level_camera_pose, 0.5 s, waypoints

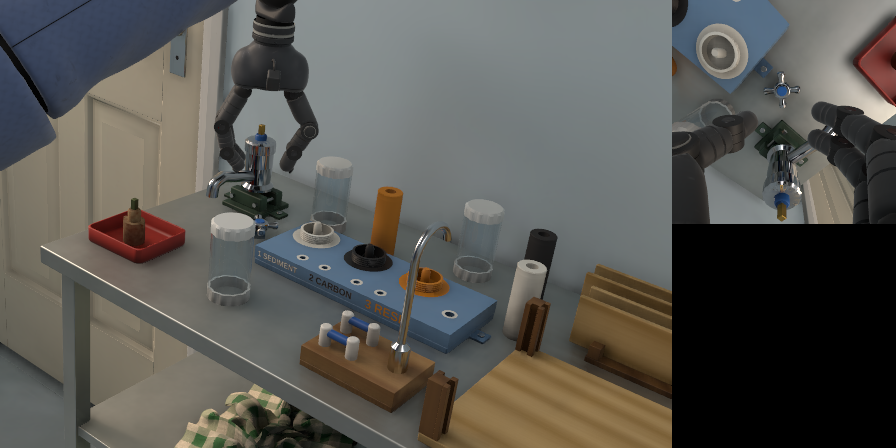R -57 481 1265, 0 100 0, -100 0 -6, 51, tips 0 -38 177, 15 36 178, -15 36 178. Camera 1425, 5 42 91, 99 -11 0
R486620566500600500400500494051t500500500i500500500m500500500

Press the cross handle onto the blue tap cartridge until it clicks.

R486635563500600500436500424051i500499500
